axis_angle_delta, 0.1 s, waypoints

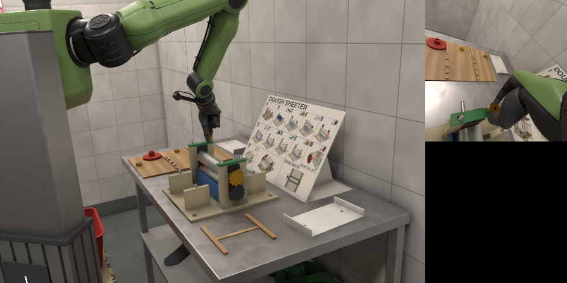R 430 -302 174, -1 0 -100, 100 -1 -1, 10, tips 15 30 124, 15 64 125, 6 45 63, -10 43 55. Base. Camera -809 -663 533, 92 26 -28, 25 -97 -6

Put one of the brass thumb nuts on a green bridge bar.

position: -0.7 0.0 -0.1; rotation: -0.11 -0.99 0.04 0.6; gripper: 1.4; thumb: 0.0 -0.3 0.0; index: 0.0 0.3 0.0; middle: 0.0 -0.1 0.0; ring: 0.0 -0.1 0.1
base: 0.0 0.0 0.0
